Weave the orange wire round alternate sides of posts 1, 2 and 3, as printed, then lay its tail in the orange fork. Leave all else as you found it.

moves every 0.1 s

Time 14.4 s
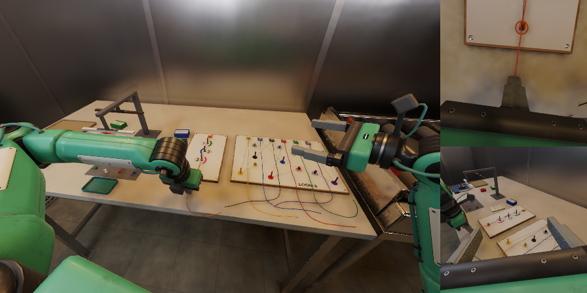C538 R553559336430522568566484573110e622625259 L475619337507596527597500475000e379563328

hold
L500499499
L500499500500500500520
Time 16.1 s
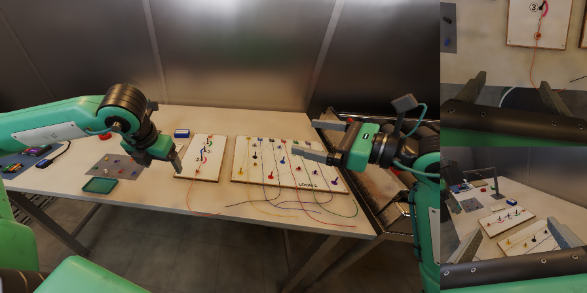C538 R553559336430522568566484573110e623625259 L461589336507596526597499475090e366555314

hold
hold
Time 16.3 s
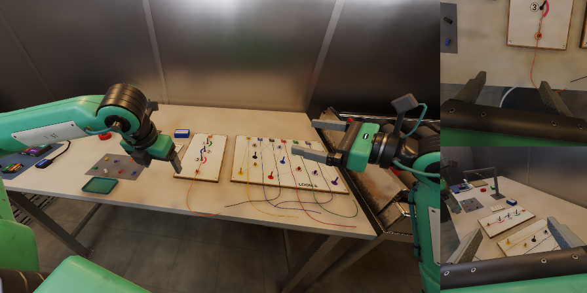C538 R553559336430522568566484573110e623625259 L460589336507596526597500475090e366555314

L501499499
hold
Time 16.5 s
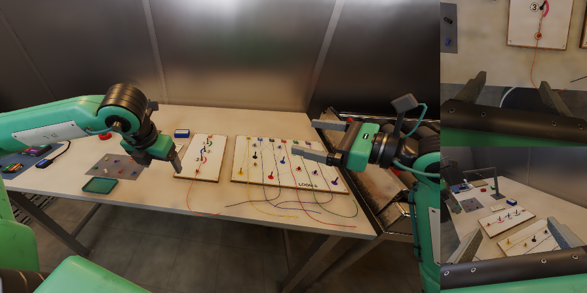C538 R553559336430522568566484573110e623625259 L460589336507596526597500475090e366555314

hold
hold
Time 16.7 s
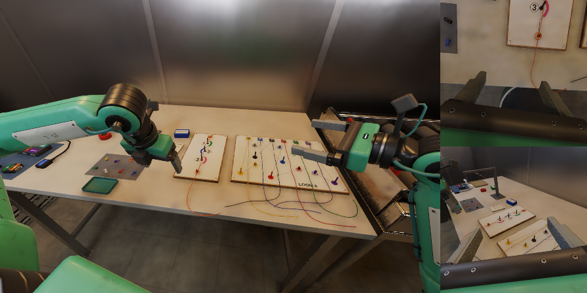C538 R553559336430522568566484573110e623625259 L460589336507596526597500475090e366555314

hold
hold
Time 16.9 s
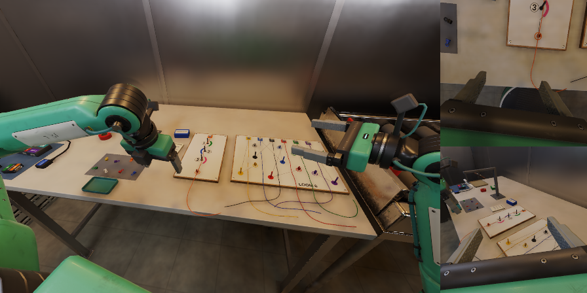C538 R553559336430522568566484573110e623625259 L460589336507596526597500475090e366555314

done
